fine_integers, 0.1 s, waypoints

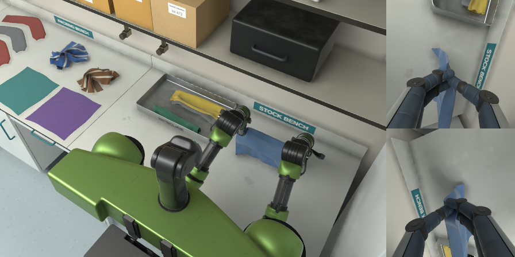R 678 -124 226, 39 1 -92, -92 3 -39, 0, tips 0 -4 144, 12 0 145, -12 4 147. L 672 131 226, 39 1 -92, 92 7 39, 0, tips 0 4 142, 12 -2 143, -12 -7 145. Base. Camera -272 -265 1437, 52 36 -77, 56 -83 -1
67815,-12379,22557,-19696,20239,-3826,0,0,-381,14447,1151,1,14497,-1151,404,14664,67223,13149,22572,19297,20701,4002,0,0,392,14173,1152,-196,14348,-1151,-676,14485,0,0,0

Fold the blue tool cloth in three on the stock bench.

66372,-12418,21204,-19192,20055,-4346,0,0,1529,13316,1151,-1316,13754,-1151,-1311,13764,65764,13141,21131,18971,20382,4403,0,0,-898,13476,1151,561,13984,-1152,583,13922,-1,-81,-1
